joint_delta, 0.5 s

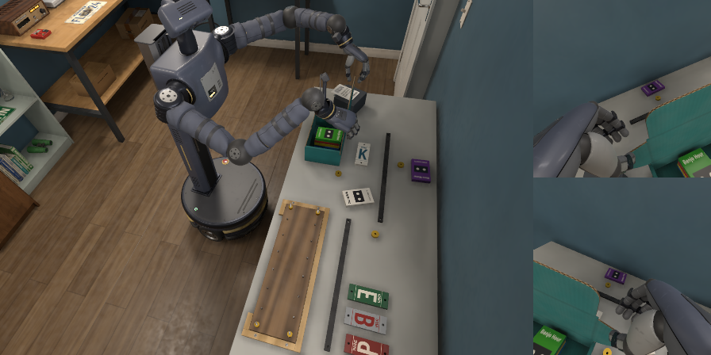R joints 75 14 -38 71 49 -86 36, 694 -59 258, -4 34 -94, 99 12 0, 24, tips 15 28 124, 21 66 125, 4 67 126, -13 67 121, -28 69 109. L joints 93 49 -76 86 77 -68 52, 661 224 258, 4 -34 -94, -99 -12 0, 24, tips 15 -27 125, 21 -66 126, 4 -67 126, -13 -67 122, -28 -69 109. Torso joints 629. Base. Camera 836 -947 1135, -29 53 -80, 92 39 -8

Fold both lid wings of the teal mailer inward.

R482504498508494512499493t500507498i500498499m500498499r500499500l500500500 L483504497508488516504498t500499500i500501500m500501500r500501500l500500500 B500500500
